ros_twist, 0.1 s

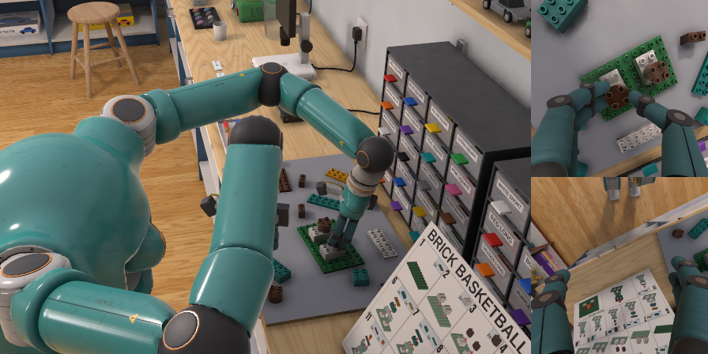R 367 -102 277, 0 1 -100, 9 100 1, 126, tips 0 -75 146, 12 74 147, -12 74 147. L 502 250 70, -24 14 -96, 11 99 11, 22, tips 0 19 144, 12 -20 146, -12 -21 146. Base. Camera 446 -827 955, -8 82 -57, 100 9 -1

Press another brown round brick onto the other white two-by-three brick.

right_twist: {linear: {x: 0.000, y: 0.000, z: 0.000}, angular: {x: 0.00, y: 0.00, z: 0.00}}
right_gripper: {position: 0.126}
right_thumb: {thumb_x: 0.000, thumb_y: 0.000, thumb_z: 0.000}
right_index: {index_x: 0.000, index_y: 0.000, index_z: 0.000}
right_middle: {middle_x: 0.000, middle_y: 0.000, middle_z: 0.000}
left_twist: {linear: {x: 0.003, y: -0.004, z: -0.018}, angular: {x: -0.10, y: -0.06, z: 0.06}}
left_gripper: {position: 0.008}
left_thumb: {thumb_x: 0.000, thumb_y: 0.000, thumb_z: 0.000}
left_index: {index_x: 0.000, index_y: 0.000, index_z: 0.000}
left_middle: {middle_x: 0.000, middle_y: 0.000, middle_z: 0.000}
cmd_vel: {linear: {x: 0.000, y: 0.000}, angular: {z: 0.00}}
